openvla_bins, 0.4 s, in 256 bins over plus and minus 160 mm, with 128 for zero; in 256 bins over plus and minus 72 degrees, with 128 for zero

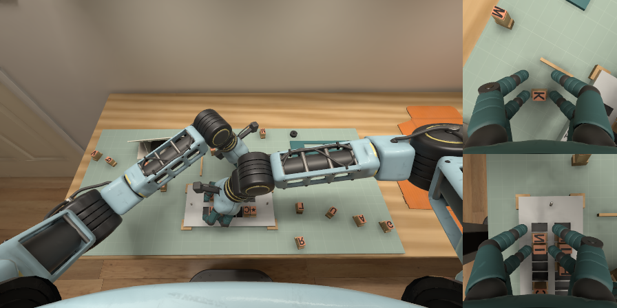R -49 146 583, -43 48 76, 0 -84 54, 35, tips 19 -26 131, 19 26 131, -19 21 129, -19 -21 129. L 39 12 681, 37 31 87, 49 73 -47, 32, tips 19 24 131, 19 -24 131, -19 -24 131, -19 24 131. Base. Head 0 57. Camera 1428, 0 -54 -84

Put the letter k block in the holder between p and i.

142 110 101 128 128 128 81 128 128 128 128 128 128 128 129 129 128 127 129 128 128 128 128 128 128 74 128 128 128 128 128 128 128 128 128 128 128 128 128 128 128 128 128
